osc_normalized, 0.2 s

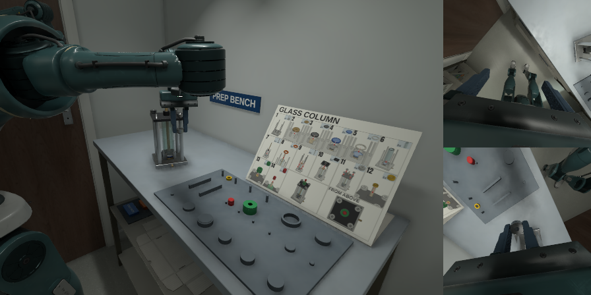R 359 -372 201, 0 0 -100, -56 83 0, 24. L 393 137 338, 0 0 -100, 0 -100 0, 110. Base. Camera -299 -676 412, 91 22 -36, 25 -97 3

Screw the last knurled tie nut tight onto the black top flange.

[0.120, 0.180, 0.079, -0.010, 0.008, 0.239, 0.97, 0.000, 0.000, 0.000, 0.000, 0.000, 0.000, -1.00, 0.000, 0.000, 0.000]
